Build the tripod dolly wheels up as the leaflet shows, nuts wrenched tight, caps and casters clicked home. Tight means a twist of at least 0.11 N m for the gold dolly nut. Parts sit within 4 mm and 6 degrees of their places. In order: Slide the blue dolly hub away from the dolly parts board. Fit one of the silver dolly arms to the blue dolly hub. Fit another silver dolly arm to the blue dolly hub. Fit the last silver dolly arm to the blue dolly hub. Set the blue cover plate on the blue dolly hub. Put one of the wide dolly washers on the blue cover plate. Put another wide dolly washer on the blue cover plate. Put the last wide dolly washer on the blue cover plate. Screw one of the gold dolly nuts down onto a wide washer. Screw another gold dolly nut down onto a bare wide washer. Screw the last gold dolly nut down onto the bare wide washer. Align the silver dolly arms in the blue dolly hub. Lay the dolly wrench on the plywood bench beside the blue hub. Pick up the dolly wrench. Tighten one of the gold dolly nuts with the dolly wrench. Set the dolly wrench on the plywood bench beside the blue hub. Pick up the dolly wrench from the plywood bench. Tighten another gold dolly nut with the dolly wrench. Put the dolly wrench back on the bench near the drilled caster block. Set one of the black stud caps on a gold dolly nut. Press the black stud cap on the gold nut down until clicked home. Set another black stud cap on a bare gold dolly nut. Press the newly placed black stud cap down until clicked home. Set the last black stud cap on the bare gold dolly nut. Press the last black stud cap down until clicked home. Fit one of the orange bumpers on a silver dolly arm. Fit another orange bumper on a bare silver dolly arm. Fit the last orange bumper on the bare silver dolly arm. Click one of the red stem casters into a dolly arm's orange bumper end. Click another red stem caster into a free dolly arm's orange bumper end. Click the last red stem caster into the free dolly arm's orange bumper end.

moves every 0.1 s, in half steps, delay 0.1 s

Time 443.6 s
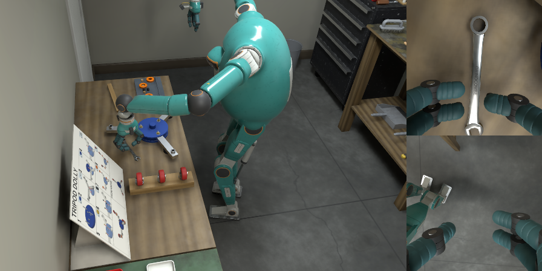C541 R501743756500600500466500594039t500471645i512528646m488528646e555694806 L436789559500600500583500555018t500518629i512483631m488483630e506715543

L500512500
L500512500
L500512500
L500512500
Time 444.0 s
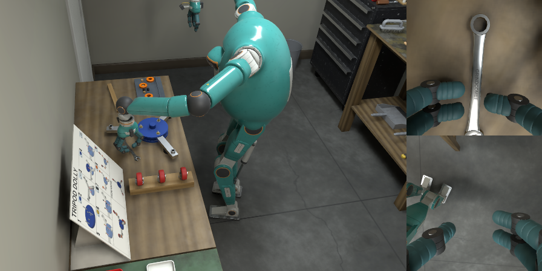C541 R501743756500600500466500594039t500471645i512528646m488528646e555694806 L436792559500600500583500555018t500518629i512483631m488483630e506716543

L500512500
L500512500502500501500
L500512500
L500510500
